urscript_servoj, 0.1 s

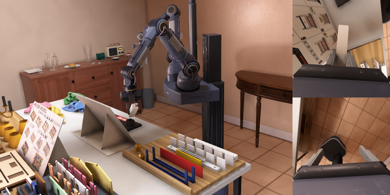R joints 4 -6 -30 119 -24 57 10, 270 -412 297, 0 0 -100, -52 -85 0, 110. L joints 3 36 -33 92 3 47 61, 455 416 189, 0 -2 -100, -100 -4 0, 30. Torso joints 585. Base. Camera 559 1956 737, -12 -95 -29, -99 14 -7
servoj([0.0618, -0.1019, -0.5166, 2.0829, -0.4135, 0.9862, 0.1737]) # right
rq_move(0) # right
servoj([0.0544, 0.6329, -0.5816, 1.6063, 0.0596, 0.8153, 1.0591]) # left
rq_move(186) # left
set_torso([0.585])
set_base([0.000, 0.000, 0.0000])

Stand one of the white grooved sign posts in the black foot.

servoj([0.0622, -0.1016, -0.5175, 2.0825, -0.4118, 0.9862, 0.1714]) # right
servoj([-0.1542, 0.6772, -0.6386, 1.6422, -0.0525, 0.7597, 1.1832]) # left
rq_move(255) # left
set_base([0.000, 0.000, -0.0007])
